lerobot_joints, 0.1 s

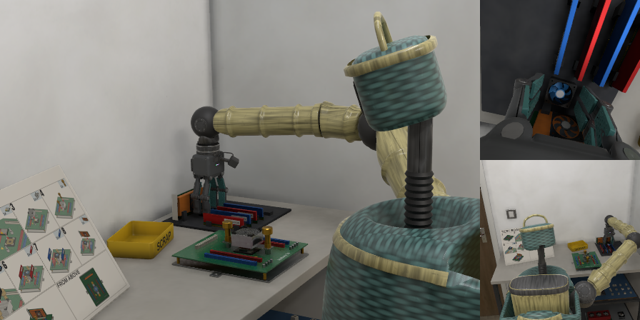R joints 123 50 51 69 -66 -86 9, 859 -541 35, 0 0 -100, -3 100 0, 67. Torso joints 405. Base. Camera -400 1155 642, 55 -81 -22, -83 -56 -3
{"j1.pos": 123.5, "j2.pos": 49.9, "j3.pos": 50.8, "j4.pos": 69.1, "j5.pos": -66.2, "j6.pos": -86.4, "j7.pos": 9.4, "grip.pos": 59, "t1.pos": 405.5, "forward.pos": 0.0, "left.pos": 0.0, "turn_left.pos": 0.0}

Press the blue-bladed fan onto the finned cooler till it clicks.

{"j1.pos": 123.4, "j2.pos": 50.0, "j3.pos": 50.7, "j4.pos": 69.4, "j5.pos": -66.2, "j6.pos": -86.0, "j7.pos": 9.4, "grip.pos": 59, "t1.pos": 405.5, "forward.pos": 0.0, "left.pos": 0.0, "turn_left.pos": 0.0}
